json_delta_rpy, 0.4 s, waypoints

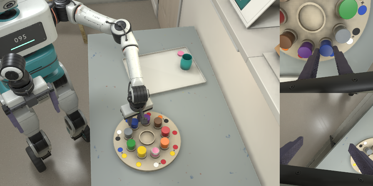R 466 -100 313, 0 0 -100, 0 100 0, 128. L 552 255 69, -20 5 -98, -21 -98 0, 38. Camera 1108 -157 1123, -49 39 -78, 62 79 1

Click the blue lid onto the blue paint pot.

{"right": {"position": {"x": 0.4, "y": 0.9, "z": -0.2}}, "left": {"position": {"x": -0.2, "y": 0.0, "z": -1.4}, "rotation": {"roll": -0.1, "pitch": 0.0, "yaw": 0.1}, "grip": 0.41}}
